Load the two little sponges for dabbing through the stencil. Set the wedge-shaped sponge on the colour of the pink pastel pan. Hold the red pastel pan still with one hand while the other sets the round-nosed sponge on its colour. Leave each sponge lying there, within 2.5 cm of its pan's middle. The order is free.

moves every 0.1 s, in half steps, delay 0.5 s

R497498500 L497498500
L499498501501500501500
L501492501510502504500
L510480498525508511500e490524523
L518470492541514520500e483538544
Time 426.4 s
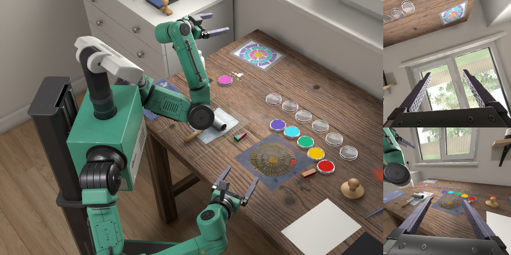C544 R515806518543517589588513455080e422813443 L504757651571531563440479578080e483796576

L532466482557520529500e472548556
L548468467572526539500e462554565
L567482445583534552500e447556578
L583508421589542563500e433554588
L593548401594552572500e421544593
L592598387596560582500e412532596
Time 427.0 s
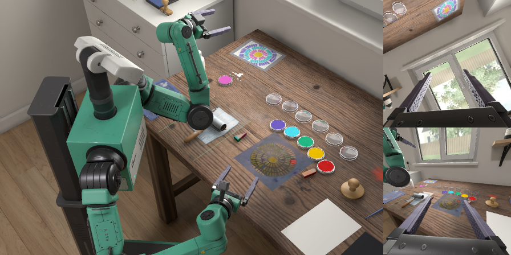C544 R515806518543518589588513455080e422813443 L506753650572526564447461575080e481800581

L576650381592566589500e408516595
L547694387584568595500e411500589
L508722403573568596500e417484582
L470730425562564592500e428472572
L437716447551558588500e440466562
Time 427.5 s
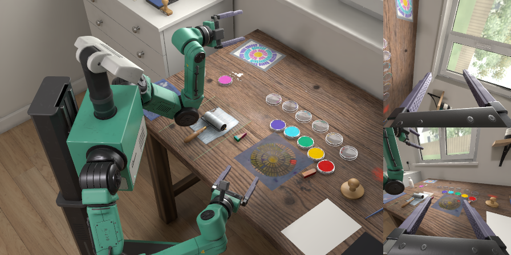C544 R515806518543518589588513455080e422813443 L523751637580519556495407537080e466813603

L419686468539550577500e455464548
L417646485528540562500e467468537
L430602494518528546500e479476524
L456556498509514526500e491486513
L482520500502504513500e499494504
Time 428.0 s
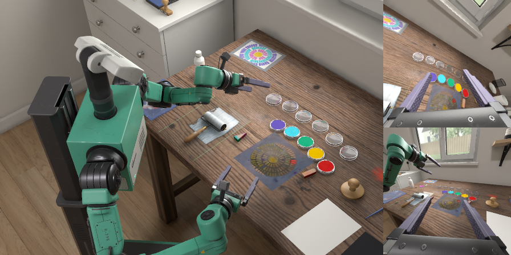C544 R515806518543518589588513455080e422813443 L536798609577554534563442449080e444812625

Le503500500
L500496500500500500500
hold
L497498500499500499460
L497498500500500500460
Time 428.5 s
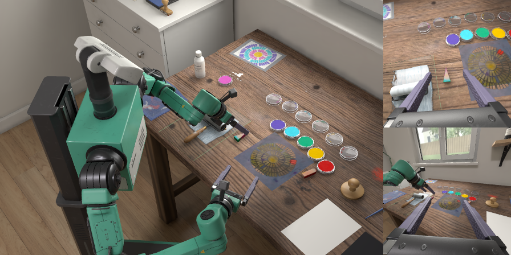C544 R515806518543518589588513455080e423813443 L517839603549582530555498416080e436805634

L499498501500500500460
L500498500500500500460
hold
hold
L497500500
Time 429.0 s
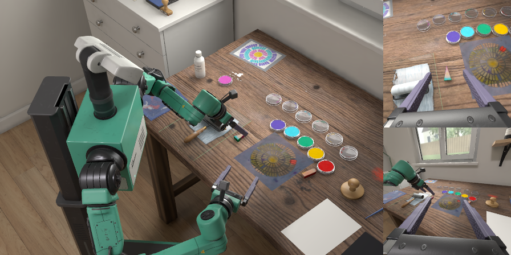C544 R515806518543518589588513455080e422813443 L516840603547583530554500416080e436804634

L500508503
L503520505
L506534508499498499500
L510544509
L509542508
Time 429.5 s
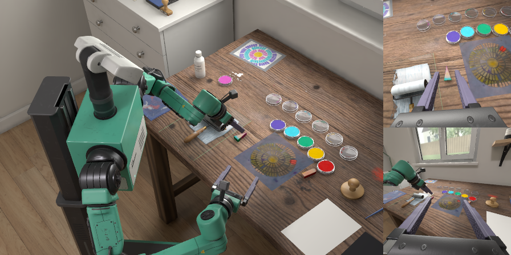C544 R515806518543518589588513455080e422813443 L516840603547583530554500416039e436804634

L506532505501500499500
L501520501
L500510500
hold
hold
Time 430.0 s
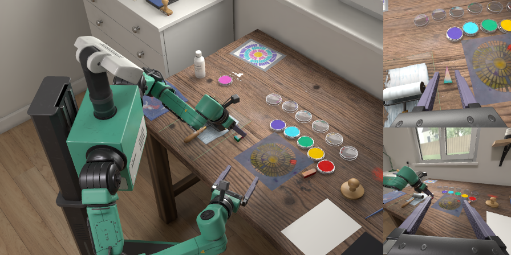C544 R515806518543518589588513455080e422813443 L518847604547583530555500416039e435805634

L497500500500500500472
hold
hold
hold
hold
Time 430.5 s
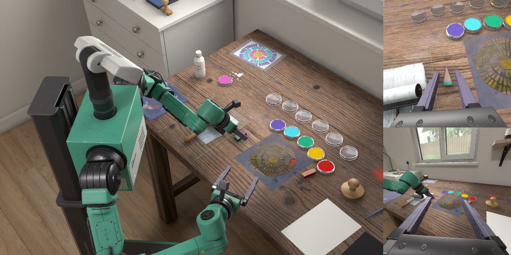C544 R515806518543518589588513455080e422813443 L519852605547583531555500416039e434806634

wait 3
L497498500
hold
hold
L497488503
L496476507500498500500
L493460526500494500500e494488510
L489450549500490500500
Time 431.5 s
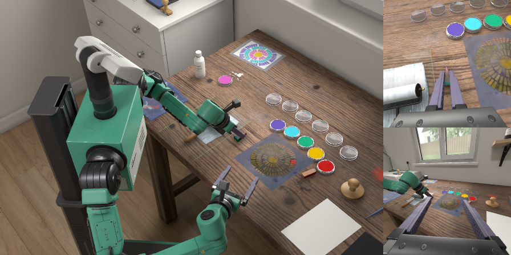C544 R515806518543518589588513455080e422813443 L519853605547583531555500416011e434806634

L485450575500484500500
L482456593501480499500e461482514
L481466606503478500500e453498501
L480478613503476500500e456508493
L480488616504476498500
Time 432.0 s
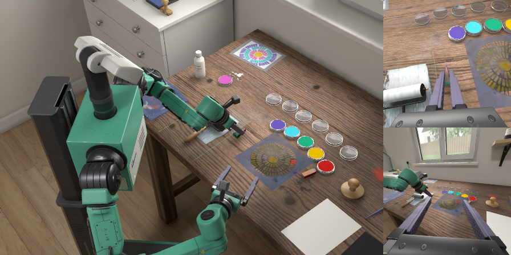C544 R515806518543518589588513455080e422813443 L519848608547583532556500417011e433804635

L480496616504478498500
L480502616504478498500
L479506617504476498500
L480512616504476498500
L480516613503478497500
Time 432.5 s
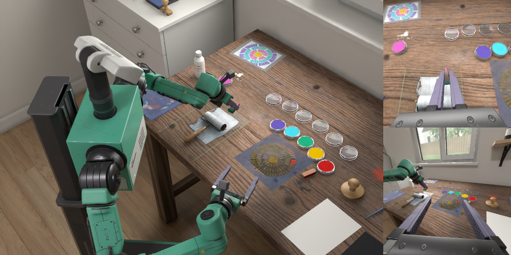C544 R515806518543518589588513455080e422813443 L514838632541582539569500428011e423801637

L481520606503478497500
L482522596503480500500
L487518572503486500500
L492512546501490499500
L494504522
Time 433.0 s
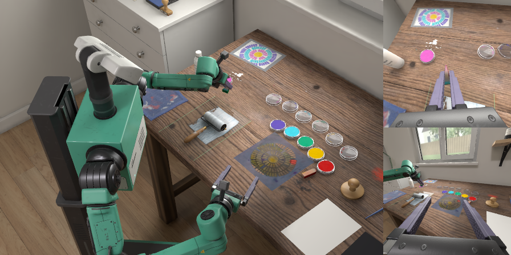C544 R515806518543518589588513455080e422813443 L510839663533581549583500444011e417802636

hold
hold
hold
hold
hold
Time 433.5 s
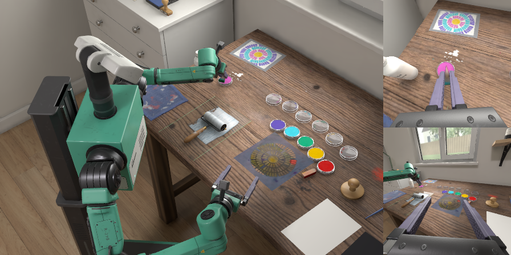C544 R515806518543518589588513455080e422813443 L506844684526580553590500456011e419802636

L499500499
hold
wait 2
L500500503
L504506511
L507512517503500500500
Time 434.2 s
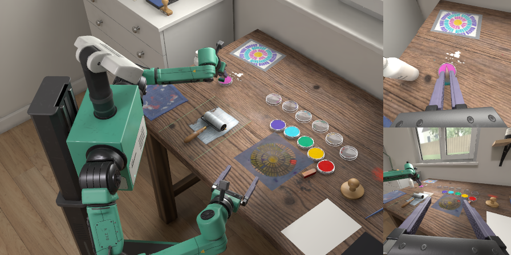C544 R515806518543518589588513455080e423813443 L506844686526580554590500457011e419802636

L505518518
L504518514
L502518507
L500512503
L499508501
L499502499
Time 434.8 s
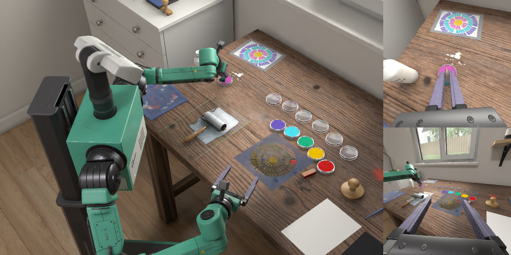C544 R515806518543518589588513455080e423813443 L507845688526580554590500457011e420801637

hold
hold
hold
L499500499
L499502499
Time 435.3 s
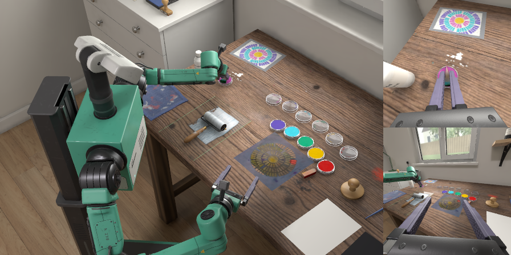C544 R515806518543518589588513455080e422813443 L508850691526579555590500457011e422801637

hold
hold
L497500500500500500518
hold
hold
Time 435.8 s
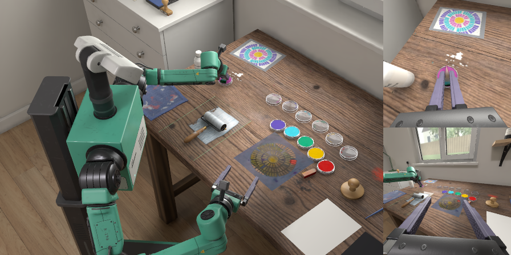C544 R515806518543518589588513455080e422813443 L508850690526579555590500457011e421801637

hold
hold
L499492499
L497484495
L492468485
L486454474
